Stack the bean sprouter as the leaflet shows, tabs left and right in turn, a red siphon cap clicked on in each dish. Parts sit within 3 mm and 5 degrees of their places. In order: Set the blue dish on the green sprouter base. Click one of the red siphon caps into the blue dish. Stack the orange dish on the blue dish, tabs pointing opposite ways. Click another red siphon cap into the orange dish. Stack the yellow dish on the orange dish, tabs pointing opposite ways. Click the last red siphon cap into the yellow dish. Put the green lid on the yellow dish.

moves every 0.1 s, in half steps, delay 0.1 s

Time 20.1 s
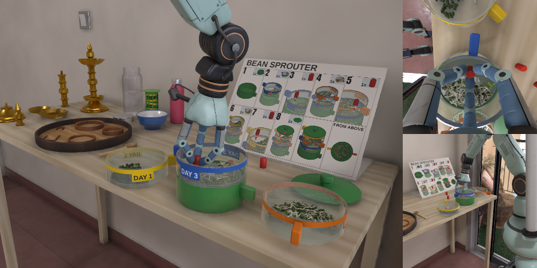C516 R496559419482597514588510546013t500487647i513508647m487507646e457441368

R500502500t500517490i478486485m522487484
R500508500t500526483i468481473m532481472
R499514502t500527482i466480471m533480471
R497514500
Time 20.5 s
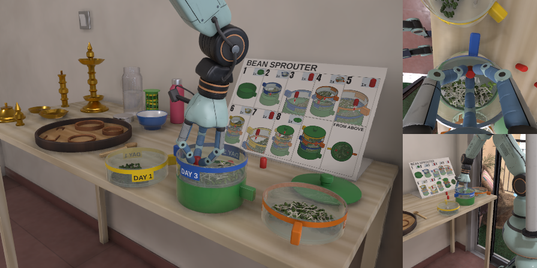C516 R496559419482597514588510546011t500488646i512507646m488507645e457441368

R497516500i467481472
R499518502
R499520502t500527482m532481473
hold
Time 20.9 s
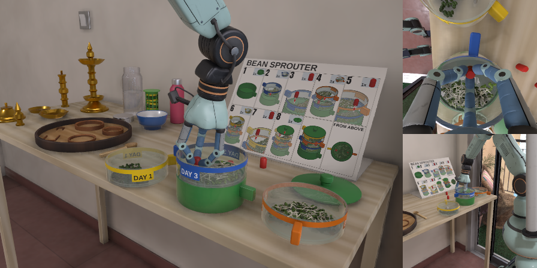C516 R496560419482597515588509546010t500488646i513506646m489507645e457441368

R497520500
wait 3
R499510502
R500500500t500521487i473485481m525485482
R500500500t500508496i490494495m509494495
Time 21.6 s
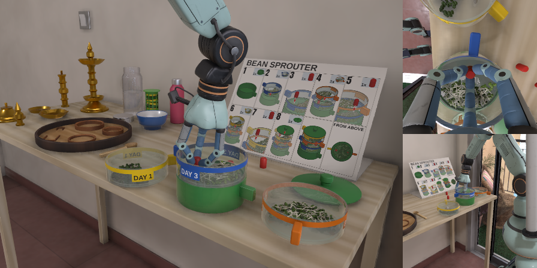C516 R496560419482597514588510546011t500488646i513506646m489507645e457441368

Rt500499500i501500500m499500500
Rt500497500i503501500m498501500
hold
hold
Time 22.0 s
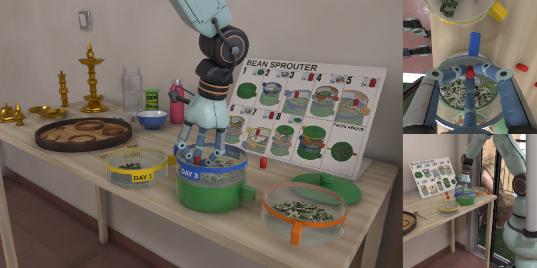C516 R496560418482597514588510546015t500485646i514507646m487508645e457441368

Rt500496500i504502500m496502500
R501498498t500496500i505503500m494503500
R503496497t500496501i506504501m492504502
Ri505504501m491504502
Rt500498500i505503501m492504503
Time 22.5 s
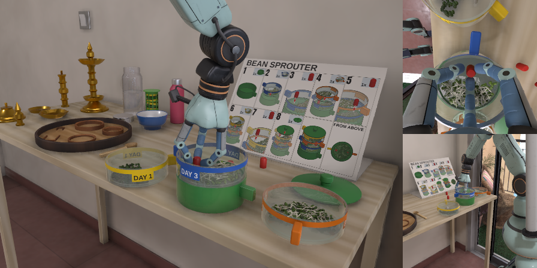C516 R496559418482597515588510546022t500480646i517509646m485509644e457441368

Rt500499500m491503503
Ri506503502m491504503
R502498501i507503502m490504504
R502484501498502499500m489504504
R503468500500504497500t500495500i513505502m484507503
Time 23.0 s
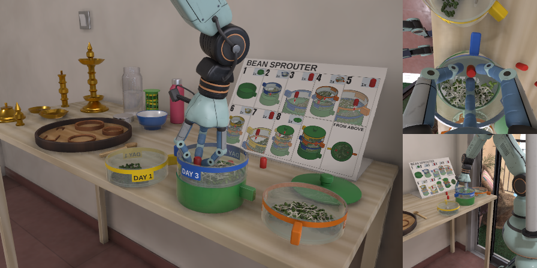C516 R496558418482597514589510545026t500479647i517512646m483511646e457440367

R505458494501510493500i513505502m484507503
R510460485499516489500i508502501m491504501
R516468474500524482500i499499500m503499499
R521478465500530472500i496498499m507497498
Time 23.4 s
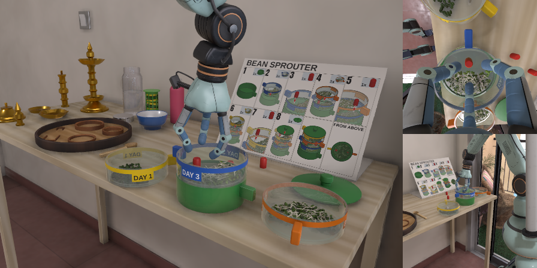C516 R498550416489598516593504537046t500474647i528515648m469516648e453436364

R526482456502534463500i496498499m507497499
R529482452507536457500i497499499m504498499
R532482451513534459500
R530484455516530464500
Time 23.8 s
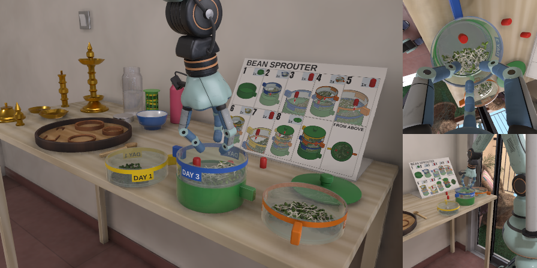C516 R505546407521596519596476512038t500474647i524513647m476513647e443428356

R527488460516522471500
R524492465515518479500
R524494465516516484500
R524496465517516486500
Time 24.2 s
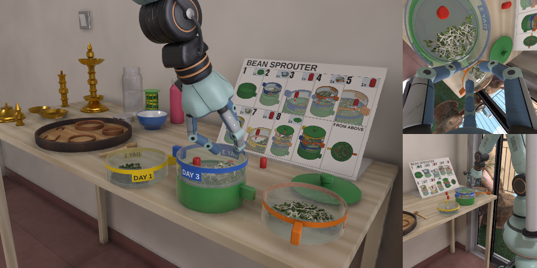C516 R511544399542587525591458492037t500474647i523513646m477513646e438424350

R526500462517516488500
R529506459518518491500
R533518454521520494500
R536530450523524498500
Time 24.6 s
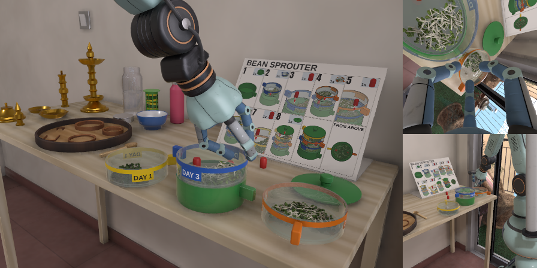C516 R517544391552579531585454474037t500474647i523513646m477513646e439424348

R538540448526528500500
R535544451526528503500
R529540459520524504500
R523532469513518503500
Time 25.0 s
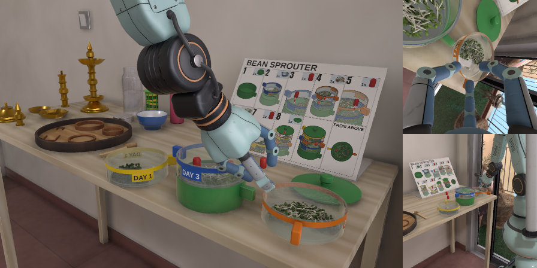C516 R525552381557574534578462451037t500474647i523513646m477513646e449428349

R514520480507512501500
R506510489504508501500
R503504497
hold
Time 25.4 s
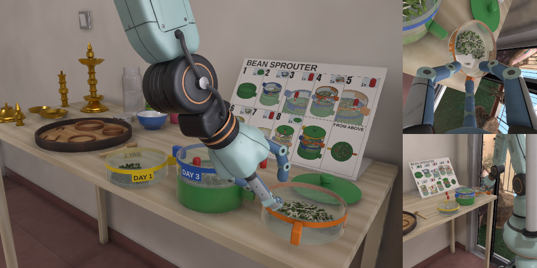C516 R528556377559573534574466442037t500474647i523513646m477513646e456431349

R500500500
hold
R500502500
R500514500
R498530499
R498542499
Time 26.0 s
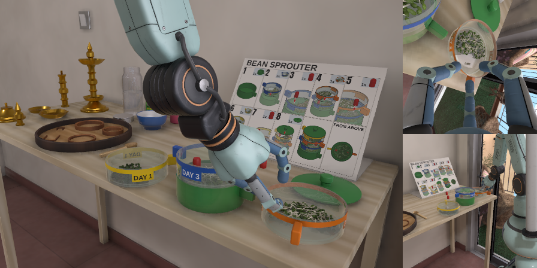C516 R528557377559573533574466442037t500474647i523513646m477513646e457432349

R500548500
R500542500501500498500
R500532500t500505500i496498500m504498500
R500522500
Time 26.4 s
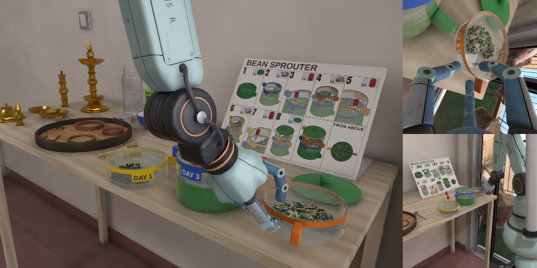C516 R528567377559573534574466442037t500474647i523513646m477513646e465438353

R500512500t500505500i496498500m504498500
R500506500t500504500i496498500m504498500
Rt500503499i497498499m503498499
Rt500506498i493496497m507496497
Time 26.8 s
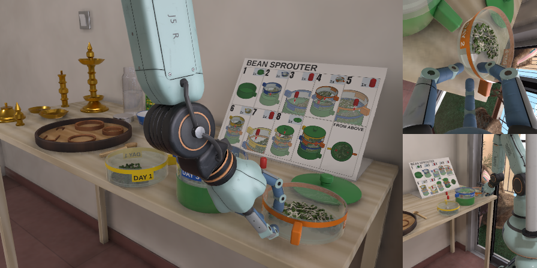C516 R528570377560573534574466442027t500480647i519511646m481511647e468441354

Rt500501499i498499499m502499499
Rt500503499i495497498m504498498
Rt500503499m503498499
hold
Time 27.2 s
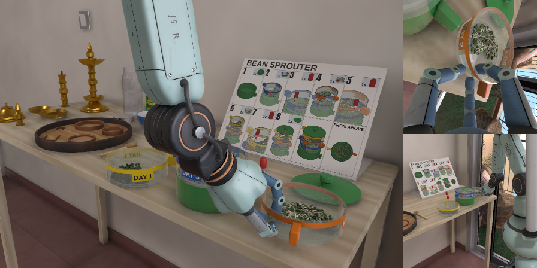C516 R528570377560573534574466442018t500483645i515509645m485508645e468441354

Ri496498498m503499499
Rt500501500i496498499
Rt500501500
Rm503499500
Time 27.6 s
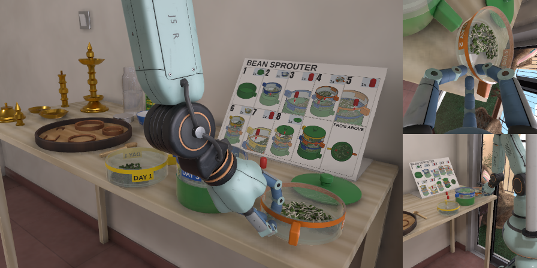C516 R528570377560573534574466442014t500486645i514508645m487507644e468441354

hold
Rt500502499
Rt500501500i495498498
R500498500
R500484500
R500464500m502500499
R497440503500496500500
